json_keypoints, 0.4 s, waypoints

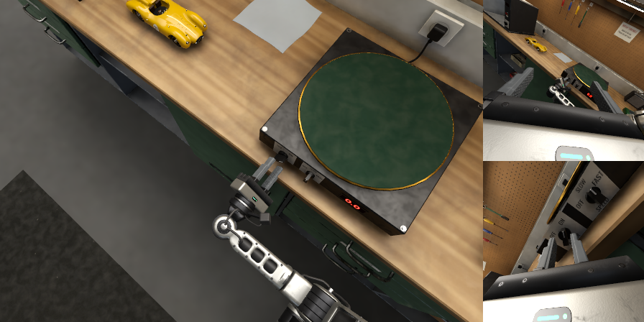R 480 -427 919, 0 -100 0, -73 0 -69, 28. L 388 19 1212, 49 -86 -14, -83 -51 20, 110. Camera 390 -212 1653, 22 -22 -95, -77 -63 -3
{"right": {"points": [479.5, -307.0, 918.5, 497.1, -426.9, 935.6, 462.2, -427.1, 902.5]}, "left": {"points": [328.7, 121.9, 1228.2, 333.5, -14.5, 1225.0, 442.0, 52.0, 1198.4]}}

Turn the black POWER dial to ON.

{"right": {"points": [479.8, -263.0, 931.1, 509.0, -383.0, 958.8, 450.8, -383.0, 903.3]}, "left": {"points": [328.8, 122.0, 1229.0, 333.7, -14.3, 1225.9, 442.2, 52.1, 1199.3]}}
